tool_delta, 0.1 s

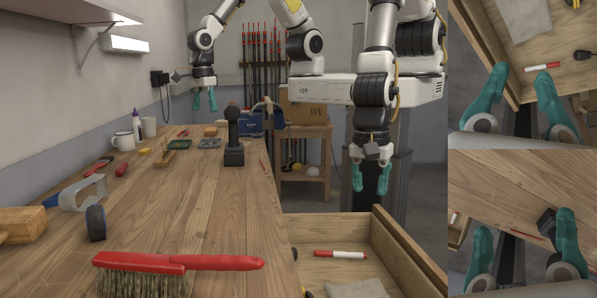R -64 125 984, 0 100 0, -66 0 75, 72. L 287 258 623, 3 100 -2, -78 4 62, 29. Camera 1238, -1 25 97, 100 5 0

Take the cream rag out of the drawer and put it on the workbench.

R500500500 L515481548501500495500
